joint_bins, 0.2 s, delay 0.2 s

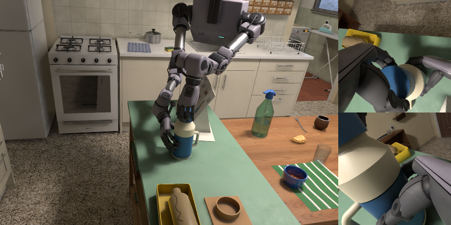R joints 32 -16 46 57 -38 -7, 634 93 900, 2 90 -43, 100 -2 0, 86, tips 16 -4 125, 25 98 126, 5 97 126, -15 94 123, -38 94 107. L joints 51 -19 57 -15 -96 7, 637 100 1052, -40 3 -92, -92 4 40, 66, tips 16 -8 124, 24 -88 125, 5 -90 125, -14 -81 122, -35 -82 109. Torso joints 556. Base. Camera 1611 451 1582, -81 -36 -46, -44 89 8

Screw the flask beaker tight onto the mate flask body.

128 128 128 128 128 128 189 128 128 128 128 128 128 128 128 129 128 127 129 128 128 128 136 130 115 148 121 46 137 128 126 127 128 129 127 128 128 128 128 128 128 128 128 128 128 128 128 128
